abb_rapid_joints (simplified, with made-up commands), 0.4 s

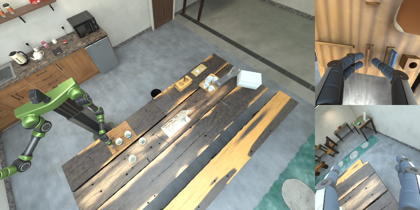R joints 58 72 87 78 -95 107, 578 -657 825, 84 -20 -51, -42 -83 -37, 126, tips 0 -75 146, 12 74 147, -12 74 147. L joints -21 -10 101 -14 -60 -155, 416 107 52, -12 0 -99, 99 1 -12, 19, tips 0 19 146, 12 -18 146, -12 -17 146. Torso joints 731. Base. Camera 1160 459 1850, -39 24 -89, 63 78 -6
T_ROB_R: MoveAbsJ [58.1,71.5,87.1,78.2,-94.9,107.0], v10, fine, tool0;
T_ROB_R: g_MoveTo 126.1;
T_ROB_R: Set_thumb [0.0,-74.9,145.6];
T_ROB_R: Set_index [11.5,73.7,146.7];
T_ROB_R: Set_middle [-11.5,73.7,146.7];
T_ROB_L: MoveAbsJ [-21.2,-10.3,100.9,-13.6,-60.2,-154.7], v10, fine, tool0;
T_ROB_L: g_MoveTo 19.4;
T_ROB_L: Set_thumb [0.0,19.0,145.5];
T_ROB_L: Set_index [11.5,-17.6,146.2];
T_ROB_L: Set_middle [-11.5,-17.4,146.1];
Set_torso [730.7];
Set_base [0.0,0.0,0.0];

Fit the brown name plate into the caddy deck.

T_ROB_R: Set_thumb [0.0,-74.8,145.6];
T_ROB_R: Set_index [11.5,73.6,146.8];
T_ROB_R: Set_middle [-11.5,73.6,146.8];
T_ROB_L: MoveAbsJ [-21.3,-10.2,99.8,-13.8,-59.1,-154.3], v20, fine, tool0;
T_ROB_L: g_MoveTo 17.8;
T_ROB_L: Set_thumb [0.0,16.9,145.5];
T_ROB_L: Set_index [11.5,-16.3,146.3];
T_ROB_L: Set_middle [-11.5,-16.1,146.1];
Set_base [0.0,-0.1,0.0];
